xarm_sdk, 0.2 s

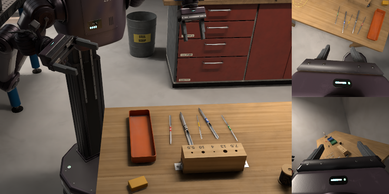R 459 -246 358, 87 49 -7, 46 -85 -25, 110. L 390 293 264, 46 -18 -87, -33 -94 2, 68. Camera 1222 -595 761, -66 50 -55, 61 79 0
right.set_servo_cartesian([458.9, -246.0, 358.4, -106.1, -74.7, -45.1])
right.set_gripper_position(850)
left.set_servo_cartesian([389.9, 292.6, 264.0, 178.4, -29.8, -18.3])
left.set_gripper_position(527)

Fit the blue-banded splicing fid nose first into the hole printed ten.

right.set_servo_cartesian([458.5, -247.0, 358.4, -105.7, -74.7, -45.6])
left.set_servo_cartesian([426.1, 297.3, 236.3, 181.3, -30.0, -23.3])
left.set_gripper_position(248)
